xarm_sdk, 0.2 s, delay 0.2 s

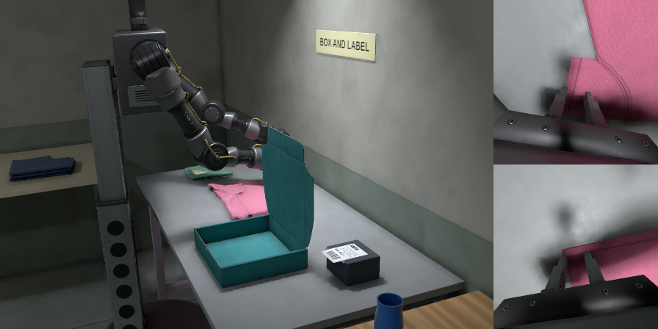R 539 -172 15, 0 -9 -100, -100 -3 0, 32. L 599 118 14, 0 0 -100, -87 49 0, 32. Base. Camera 22 -1912 781, 19 93 -30, 98 -22 -4
right.set_servo_cartesian([539.0, -172.5, 14.9, -179.9, -4.9, -88.2])
right.set_gripper_position(244)
left.set_servo_cartesian([598.6, 118.4, 14.4, -179.8, -0.2, -119.1])
left.set_gripper_position(245)
base.move(0.0, 0.0, 0.0)

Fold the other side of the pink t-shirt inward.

right.set_servo_cartesian([536.9, -172.5, 12.7, -179.9, -4.9, -88.2])
right.set_gripper_position(182)
left.set_servo_cartesian([595.4, 120.1, 12.3, -180.2, 0.1, -119.1])
left.set_gripper_position(183)
base.move(-0.1, 0.0, 0.0)
